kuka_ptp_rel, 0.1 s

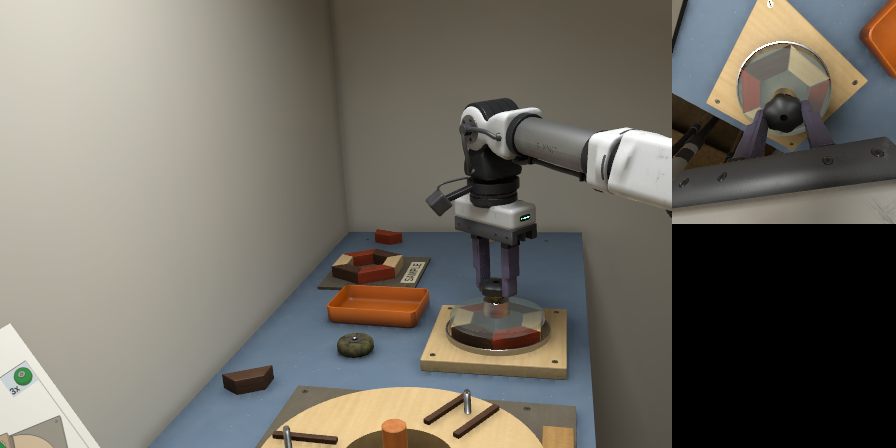R joints -95 103 77 122 72 94 -99, 575 205 94, 0 -1 -100, 94 -34 0, 40. Torso joints 572. Camera 163 1063 467, 60 -75 -27, -79 -60 -9

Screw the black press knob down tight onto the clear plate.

PTP_REL {A1 0.33, A2 -1.09, A3 -0.63, A4 0.21, A5 0.91, A6 1.18, A7 11.21}
GRIP(30.5)
